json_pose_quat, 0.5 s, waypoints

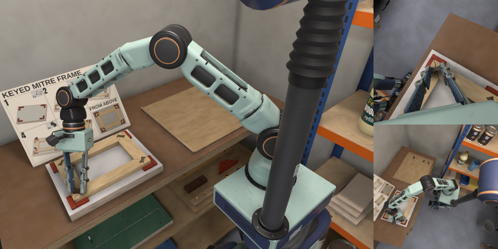R 397 474 80, -31 31 -90, 70 72 0, 29. Base. Camera -281 518 732, 65 -46 -60, -60 -80 -4
{"arm": {"position": [0.397, 0.474, 0.080], "rotation": [0.205, -0.368, -0.903, -0.086], "gripper": 0.029}, "base": [0.000, 0.000, 0.000]}

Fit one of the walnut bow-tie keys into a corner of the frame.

{"arm": {"position": [0.397, 0.474, 0.078], "gripper": 0.019}}
